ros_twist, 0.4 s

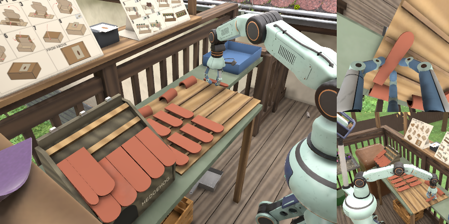R 465 -485 59, 1 0 -100, 31 95 1, 32, tips 0 -28 147, 19 12 145, -19 12 145. Base. Camera 166 743 728, 36 -74 -57, -91 -40 -4

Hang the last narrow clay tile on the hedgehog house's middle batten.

twist: {linear: {x: 0.002, y: 0.203, z: 0.098}, angular: {x: -0.04, y: -0.15, z: 0.01}}
gripper: {position: 0.016}
thumb: {thumb_x: 0.000, thumb_y: 0.000, thumb_z: 0.000}
index: {index_x: -0.006, index_y: 0.003, index_z: -0.002}
middle: {middle_x: 0.006, middle_y: 0.004, middle_z: -0.003}
cmd_vel: {linear: {x: 0.000, y: 0.000}, angular: {z: 0.000}}
